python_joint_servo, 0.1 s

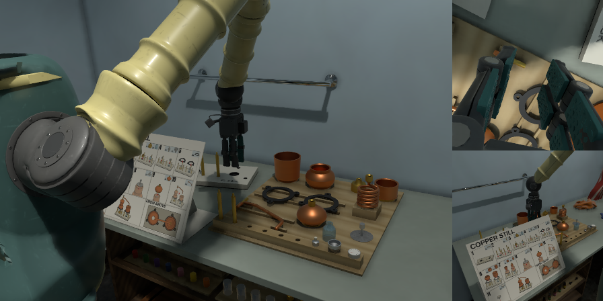R joints 133 12 31 107 -47 -43 -51, 703 -55 926, 0 0 -100, 97 22 0, 36. Torso joints 619. Camera -267 -781 1397, 74 58 -34, 60 -80 -6
arm.servo_j([2.313, 0.211, 0.537, 1.870, -0.822, -0.750, -0.883])
arm.gripper.move(0.036)
torso.move(0.619)

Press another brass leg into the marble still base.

arm.servo_j([2.372, 0.255, 0.480, 1.978, -0.840, -0.705, -0.850])
